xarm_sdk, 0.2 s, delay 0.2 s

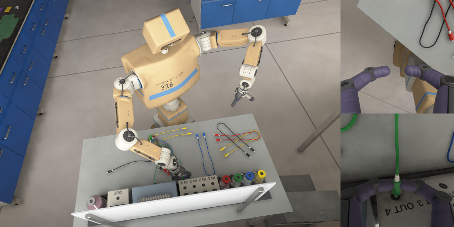R 490 -255 41, 25 20 -95, 46 83 30, 6, tips 0 -12 128, 0 10 129. L 337 294 172, -13 -3 -99, 24 -97 0, 21, tips 0 19 130, 0 -19 131. Base. Camera 818 -451 1312, -50 26 -83, 58 81 -9
right.set_servo_cartesian([490.4, -255.2, 40.7, 162.6, 6.5, 148.9])
right.set_gripper_position(40)
right.move_thumb(0.0, -12.2, 128.3)
right.move_index(0.0, 10.4, 129.1)
left.set_servo_cartesian([337.1, 293.7, 171.7, 179.9, 7.8, 13.8])
left.set_gripper_position(144)
left.move_thumb(0.0, 19.4, 130.2)
left.move_index(0.0, -18.6, 130.6)
base.move(0.0, 0.0, 0.0)

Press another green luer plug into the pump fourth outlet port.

right.set_servo_cartesian([500.3, -261.5, 41.1, 162.7, 6.4, 148.9])
right.set_gripper_position(0)
right.move_thumb(0.0, 5.5, 116.2)
right.move_index(0.0, -17.4, 107.7)
left.set_servo_cartesian([336.5, 294.2, 171.8, 179.9, 7.7, 13.8])
left.set_gripper_position(145)
left.move_thumb(0.0, 19.6, 130.3)
left.move_index(0.0, -18.9, 130.8)
base.move(0.0, 0.1, 0.0)
